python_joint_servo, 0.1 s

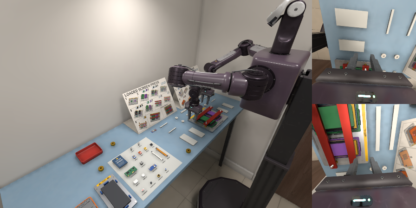R joints 95 38 -121 100 -62 0 -120, 464 -188 90, 0 0 -100, 100 1 0, 37. L joints 91 25 -115 106 -66 -6 79, 404 80 90, 0 0 -100, 100 0 0, 37. Torso joints 845. Base. Camera -82 920 774, 61 -61 -51, -71 -70 -1
right.servo_j([1.665, 0.668, -2.108, 1.737, -1.083, -0.006, -2.102])
right.gripper.move(0.037)
left.servo_j([1.583, 0.442, -2.002, 1.843, -1.155, -0.099, 1.376])
left.gripper.move(0.037)
torso.move(0.845)
base.move(0.000, 0.000, 0.000)

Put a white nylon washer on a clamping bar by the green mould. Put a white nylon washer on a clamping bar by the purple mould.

right.servo_j([1.683, 0.744, -2.139, 1.678, -1.071, 0.029, -2.232])
left.servo_j([1.579, 0.364, -1.984, 1.653, -1.159, -0.026, 1.282])
